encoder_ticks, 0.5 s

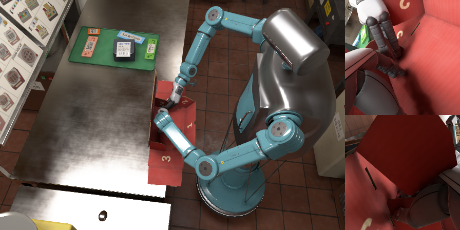R joints 80 40 -123 96 106 9 -73, 481 -103 871, 56 17 -81, -4 98 19, 0, tips 10 42 123, 22 54 126, 4 54 126. L joints 49 16 -60 75 64 -56 -52, 498 4 869, 21 0 -98, -2 100 0, 94, tips 16 7 123, 23 -97 126, 4 -106 125. Torso joints 380. Base. Camera 407 751 2115, 2 -54 -84, -99 -11 4
2958,2507,644,3138,3249,2155,1220,0,10,42,123,22,54,126,4,54,126,2607,2230,1367,2905,2780,1413,1462,94,16,7,123,23,-97,126,4,-106,125,380,0,0,2048

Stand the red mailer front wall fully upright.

2934,2500,660,3117,3219,2138,1242,0,16,58,118,20,42,121,5,48,122,2608,2246,1365,2947,2751,1393,1523,96,16,11,124,21,-105,125,4,-106,125,380,0,0,2048
